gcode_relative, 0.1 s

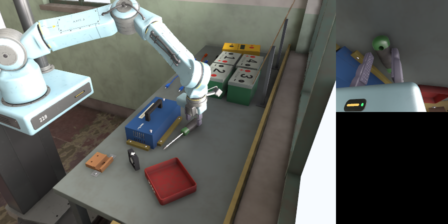R 657 206 34, 4 12 -99, 96 -30 0, 39. Camera 916 -495 582, -39 73 -56, 89 45 -4

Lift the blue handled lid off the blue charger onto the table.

G91 G1 X-0.6 Y-0.5 Z19.6 A2.8 B-0.8 C0.0 S38.9
